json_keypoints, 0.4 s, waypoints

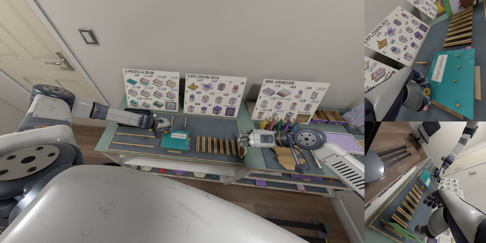R 468 -188 222, 35 7 -93, -25 97 -2, 60, tips 15 9 125, 21 84 125, 4 84 125, -12 85 122, -27 87 109. L 461 276 68, 0 1 -100, -86 50 1, 18, tips 15 -30 124, 24 -62 125, 6 -64 125, -10 -42 57, -22 -41 51. Base. Head 21 55. Camera 117 26 771, 54 20 -82, 36 -93 0
{"right": {"points": [426.2, -196.6, 334.2, 478.5, -227.1, 223.1, 458.4, -149.9, 221.1], "thumb": [15.1, 9.3, 124.6], "index": [20.9, 83.9, 125.5], "middle": [3.9, 84.3, 125.5], "ring": [-12.5, 85.1, 121.9], "little": [-27.4, 86.8, 109.4]}, "left": {"points": [462.0, 274.4, 187.6, 445.2, 285.1, 67.8, 477.8, 266.1, 67.4], "thumb": [14.6, -30.3, 124.1], "index": [23.7, -62.4, 125.2], "middle": [6.3, -63.7, 125.1], "ring": [-10.1, -41.6, 56.7], "little": [-21.7, -41.4, 51.4]}, "base": [0.0, 0.0, 0.000], "head": [0.364, 0.958]}

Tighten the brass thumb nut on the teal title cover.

{"right": {"points": [426.2, -196.8, 334.3, 478.4, -227.0, 223.2, 458.4, -150.2, 221.3], "thumb": [15.2, 9.4, 124.6], "index": [20.9, 84.2, 125.5], "middle": [3.9, 84.5, 125.5], "ring": [-12.4, 85.4, 121.8], "little": [-27.0, 86.9, 109.3]}, "left": {"points": [463.0, 275.4, 188.2, 456.7, 285.6, 68.3, 469.8, 265.8, 68.2], "thumb": [14.8, -34.7, 123.1], "index": [23.5, -60.5, 124.5], "middle": [6.3, -61.9, 124.4], "ring": [-10.3, -42.8, 55.5], "little": [-21.5, -41.7, 50.5]}, "head": [0.363, 0.958]}
